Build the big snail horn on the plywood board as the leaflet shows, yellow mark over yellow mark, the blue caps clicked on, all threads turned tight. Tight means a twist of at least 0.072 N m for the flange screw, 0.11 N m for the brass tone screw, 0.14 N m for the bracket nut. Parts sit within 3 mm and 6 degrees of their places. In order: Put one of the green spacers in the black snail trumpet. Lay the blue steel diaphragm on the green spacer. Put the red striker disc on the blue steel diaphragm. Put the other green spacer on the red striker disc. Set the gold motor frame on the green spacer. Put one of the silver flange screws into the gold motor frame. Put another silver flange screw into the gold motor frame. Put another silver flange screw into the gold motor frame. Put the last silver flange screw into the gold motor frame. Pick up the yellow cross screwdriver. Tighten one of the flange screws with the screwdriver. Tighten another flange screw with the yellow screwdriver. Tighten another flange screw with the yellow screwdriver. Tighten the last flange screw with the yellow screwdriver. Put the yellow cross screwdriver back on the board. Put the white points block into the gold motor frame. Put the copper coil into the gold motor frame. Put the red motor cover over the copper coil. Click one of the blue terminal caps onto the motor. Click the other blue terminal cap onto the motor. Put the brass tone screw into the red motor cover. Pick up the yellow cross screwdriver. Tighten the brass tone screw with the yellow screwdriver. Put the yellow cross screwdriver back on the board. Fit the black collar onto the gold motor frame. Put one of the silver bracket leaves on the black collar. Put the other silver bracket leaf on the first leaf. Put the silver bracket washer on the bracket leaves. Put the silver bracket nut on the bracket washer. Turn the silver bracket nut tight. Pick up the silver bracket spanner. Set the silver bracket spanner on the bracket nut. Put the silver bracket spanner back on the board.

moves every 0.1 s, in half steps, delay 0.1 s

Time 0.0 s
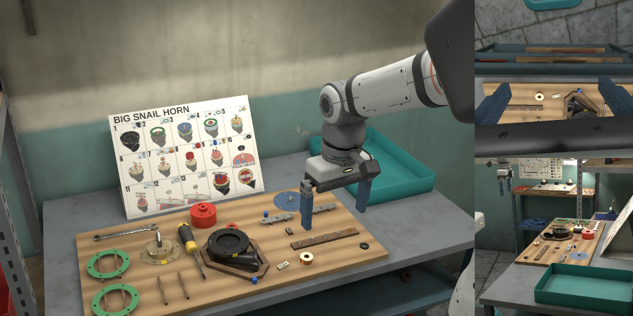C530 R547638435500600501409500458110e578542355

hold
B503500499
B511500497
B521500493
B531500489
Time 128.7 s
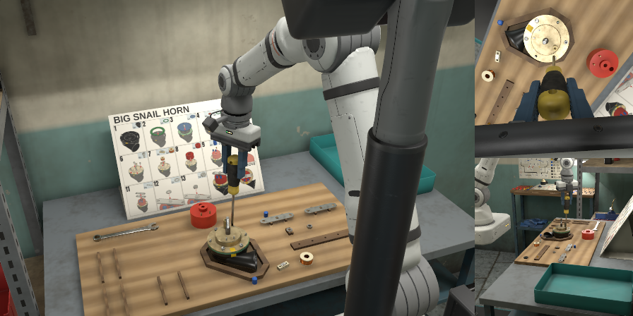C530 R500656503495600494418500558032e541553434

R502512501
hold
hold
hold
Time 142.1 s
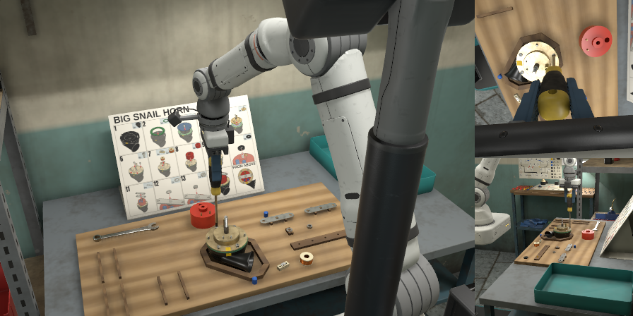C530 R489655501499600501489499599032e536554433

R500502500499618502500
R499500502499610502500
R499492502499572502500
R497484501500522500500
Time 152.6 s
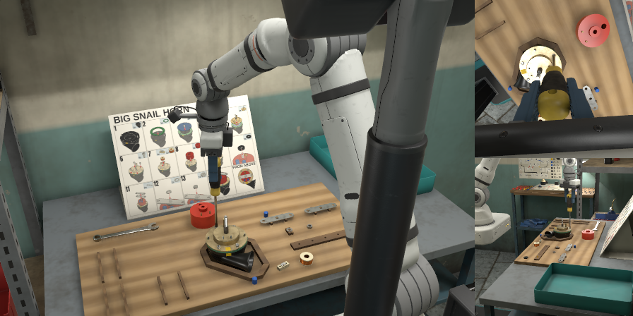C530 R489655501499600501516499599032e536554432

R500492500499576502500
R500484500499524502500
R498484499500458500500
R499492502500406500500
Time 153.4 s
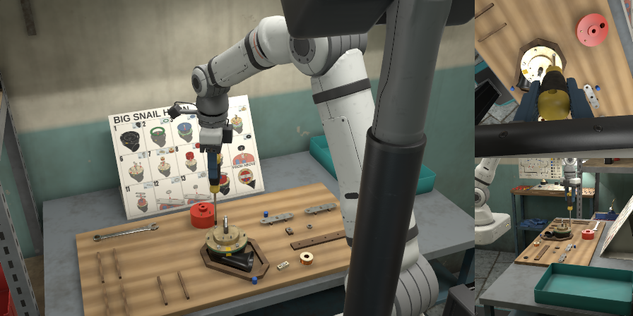C530 R488653501498600500496500600032e536554432

R498498499500374500500
R502500501499374502500
R502500501499374502500
R502500501499374502500
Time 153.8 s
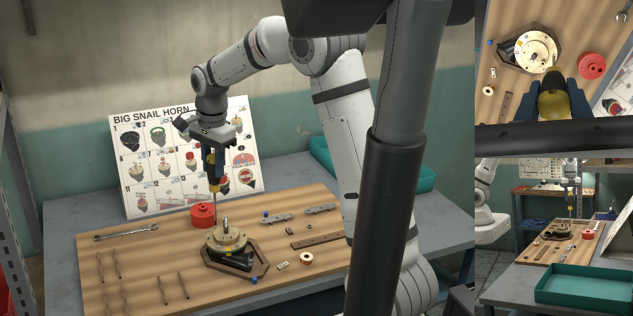C530 R488653501499600499421500561032e536554432

R500500500500374500500
R501500498500374500500
R499498497500374500500
R498498499500374500500
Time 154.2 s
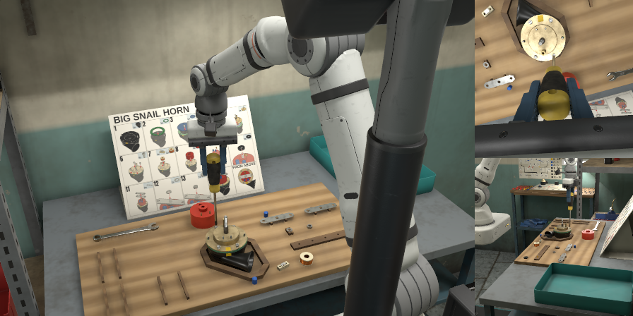C530 R488653501500600498402500478032e535554433

R501498498502374501500
R504500501501374503500
R502500501499372502500
R500500500500372500500
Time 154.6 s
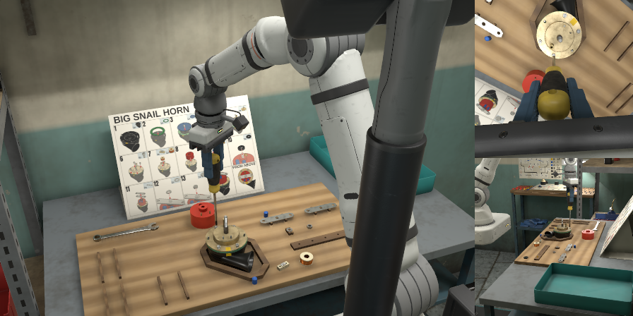C530 R489653501501600500455500411032e536554432

R497500501500374500500
R500498500500374500500
R501498498502374501500
R501500498502382501500
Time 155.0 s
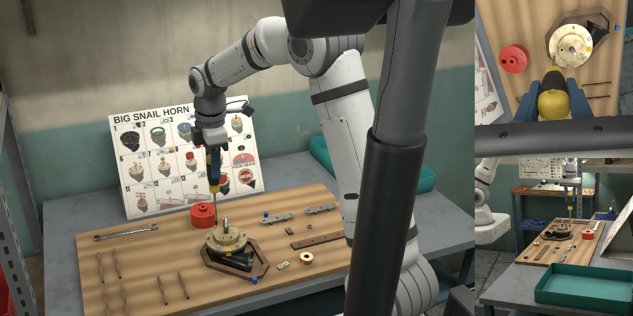C530 R488653501502600500541500409032e535554432

R498508499500422500500
R500516500500468500500
R500514500500494500500
hold
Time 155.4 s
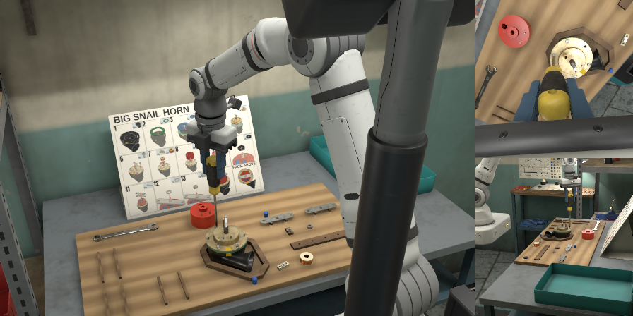C530 R488655501501600501583500445032e535554432

hold
R500502500
hold
R502502501500526500500
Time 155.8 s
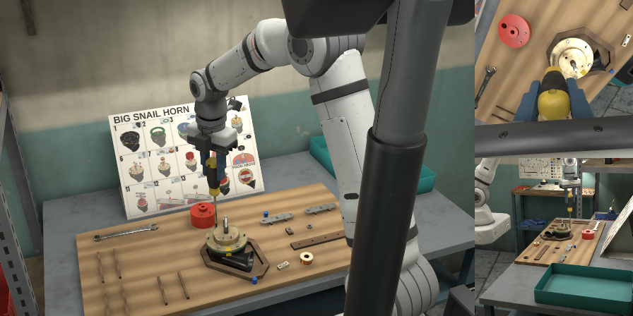C530 R488655501501600502583500445032e535554432

R503502499500574500500
R501502498500612500500
R497502501499626497500
R500502500498626499500
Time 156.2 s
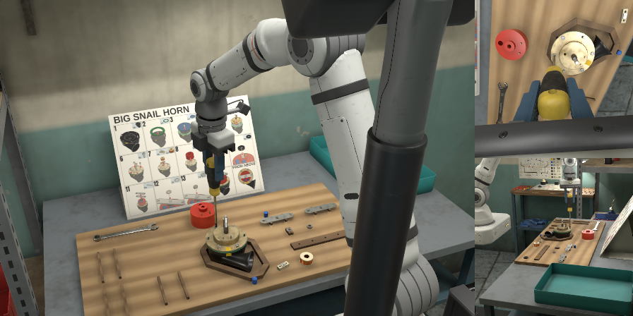C530 R489655501500600501553501415032e535554432

R500502500498626499500
R501502498500626500500
R500502500498628499500
R500502500498628499500
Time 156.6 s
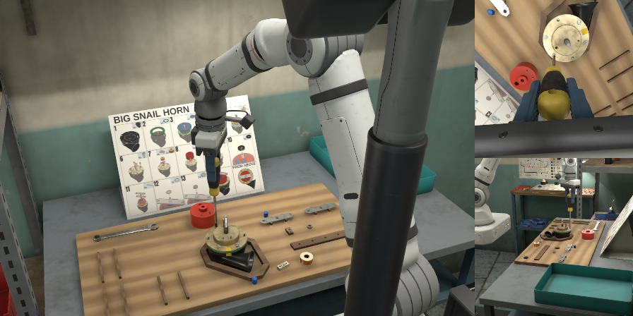C530 R488655501501600500469501405032e535554433

R500502500498626499500
R500502500498626499500
R498502499498626499500
R502502497499628502500
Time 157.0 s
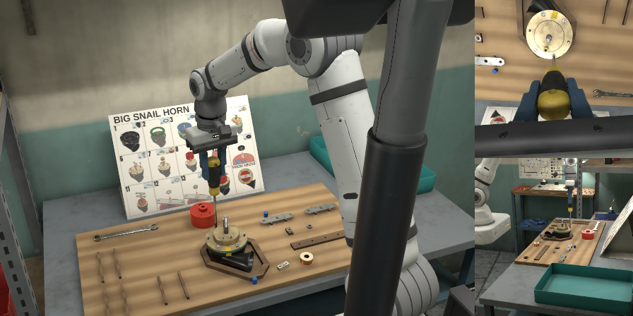C530 R488655501501600499407500464032e535555433

R504502498499628502500
R502502497499626502500
R500502500497626501500
R497502498498626499500
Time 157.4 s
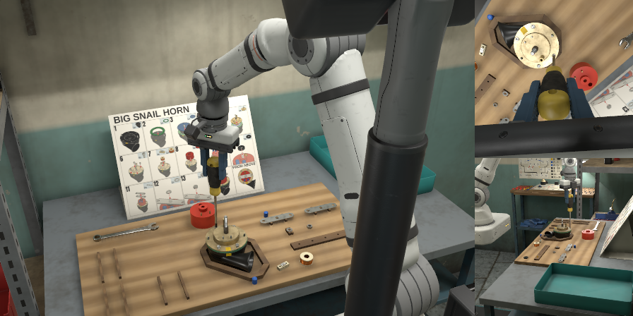C530 R489655501499600500419499558032e536554433

R500502500497628501500
R501502498499626502500
R501502498499626502500
R498502496500626500500
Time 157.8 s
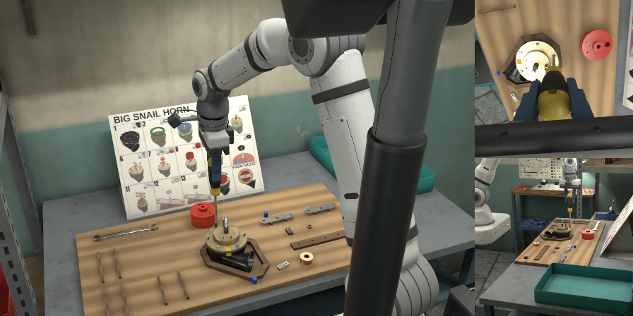C530 R489655501498600500483499599032e536554433

R497502501498626499500
R499496502497600501500
R500488500499554502500
R497482501500490500500
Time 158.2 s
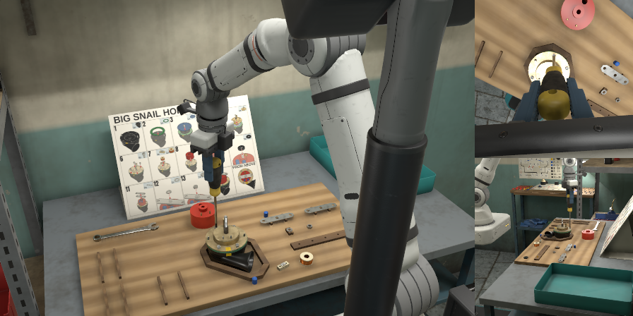C530 R488655501499600501561500580032e536554432

R499486497502428501500
R500496500500390500500
R500500500500376500500
R500498500500374500500
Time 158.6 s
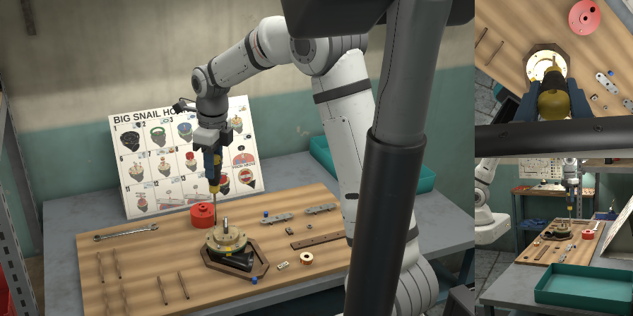C530 R488653501498600501529500596032e536553432

R500498500499374502500
R502498501499374502500
R502500501499374502500
R498500499500374500500
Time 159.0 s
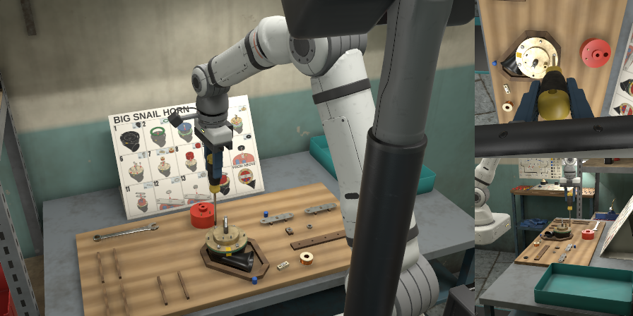C530 R488653501498600499445500584032e536554432

R500500500500374500500
R500500500500372500500
R501500498500372500500
R499498497500374500500
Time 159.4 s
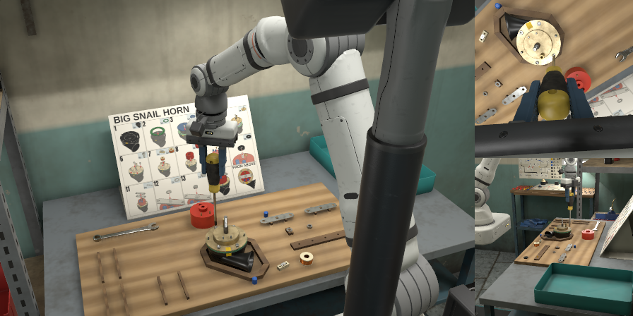C530 R488653501500600498401500511032e536554433

R499498497500374500500
R502498501499374502500
R503500502499374502500
R500500500500374500500
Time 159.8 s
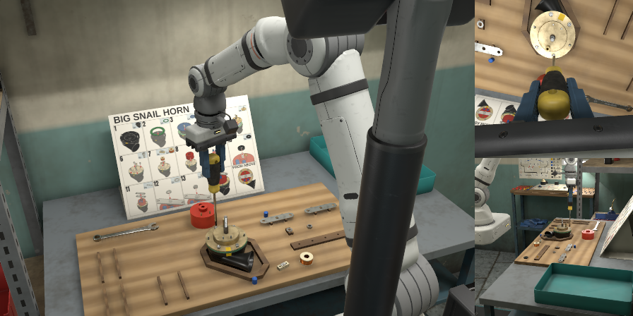C530 R488653501501600499429500430032e535554433

R501500498502374501500
R499498497502374501500
R500498500500374500500
R499498502500372500500
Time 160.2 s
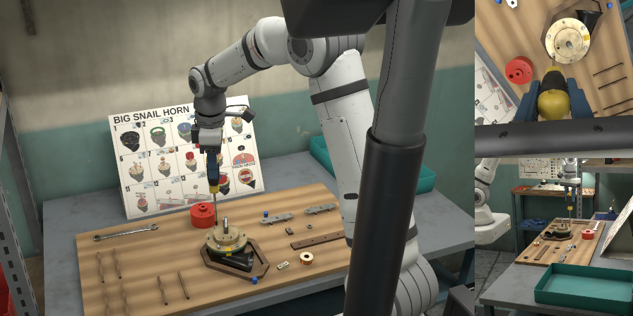C530 R488653501501600500508500400032e536554432

R499500502500372500500
R502504501499400502500
R500512500500448500500
R500516500500484500500
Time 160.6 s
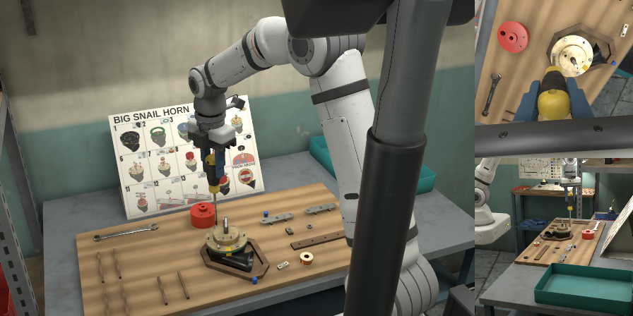C530 R488653501501600501579500439032e536554432

hold
hold
hold
R500502500
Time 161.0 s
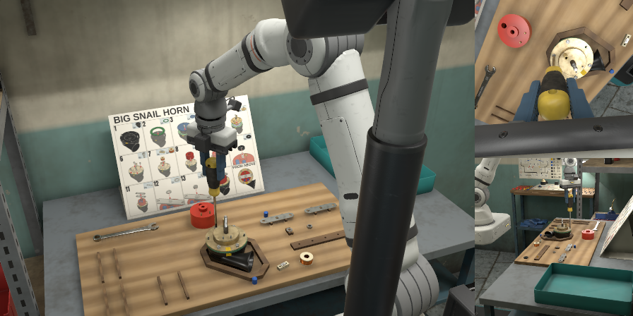C530 R488655501501600501583500445032e535554433

R502502501500508500500
R502502501500550500500
R498502499501594498500
R499502497501620498500
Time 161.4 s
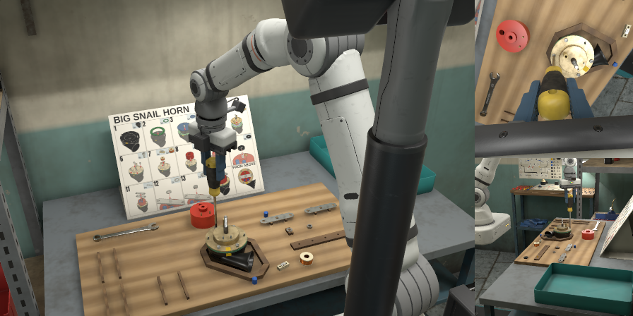C530 R488655501501600501570500428032e535554433

R499502497501626498500
R501502498500628500500
R500502500498628499500
R500502500498628499500
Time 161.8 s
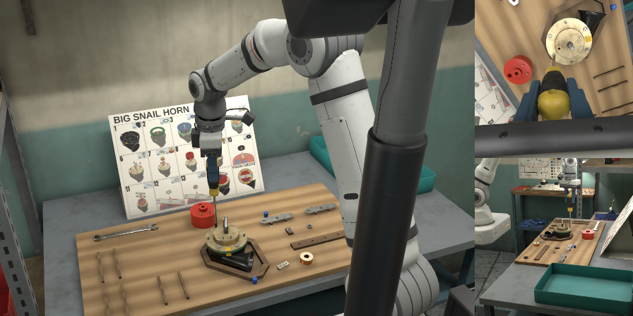C530 R488655501501600501490501400032e535554433

R500502500498626499500
R500502500498626499500
R500502500498628499500
R501502496500628500500
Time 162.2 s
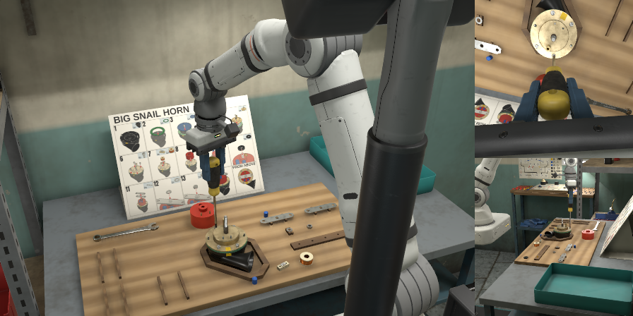C530 R488655501501600499417501444032e535555433

R504502498499626502500
R502502497499626502500
R500502500497628501500
R497502498498626499500
